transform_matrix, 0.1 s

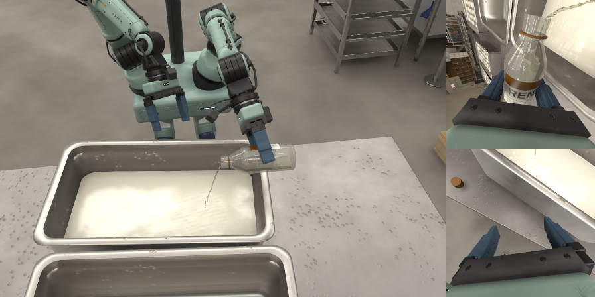R 387 -59 137, 56 15 -82, 54 -81 22, 93. L 658 142 224, 76 19 -62, -64 4 -77, 61. Camera 1297 -69 912, -70 12 -70, 17 98 0
right matrix: 0.632 0.540 0.556 0.387 0.566 -0.812 0.145 -0.059 0.530 0.223 -0.818 0.137; gripper: 0.093
left matrix: 0.120 -0.640 0.759 0.658 -0.980 0.044 0.193 0.142 -0.157 -0.767 -0.622 0.224; gripper: 0.061

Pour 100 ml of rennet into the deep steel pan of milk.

left matrix: 0.128 -0.649 0.750 0.659 -0.990 -0.129 0.058 0.146 0.059 -0.750 -0.659 0.222; gripper: 0.048
